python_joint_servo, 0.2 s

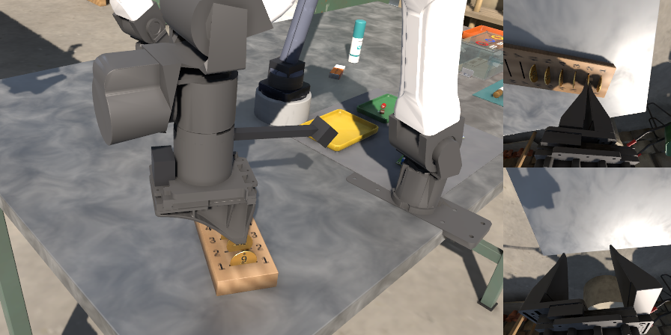R joints 1 29 69 86 89 -1, 399 -295 979, -7 1 -100, -3 100 1, 75. L joints 18 16 103 61 90 -14, 341 218 905, -1 0 -100, 54 84 -1, 0. Camera 666 494 1264, -65 -54 -53, -67 73 8
right.servo_j([0.012, 0.511, 1.206, 1.497, 1.560, -0.020])
right.gripper.move(0.075)
left.servo_j([0.319, 0.284, 1.805, 1.058, 1.566, -0.247])
left.gripper.move(0.000)

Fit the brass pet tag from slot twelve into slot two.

left.servo_j([0.319, 0.284, 1.820, 1.041, 1.567, -0.244])
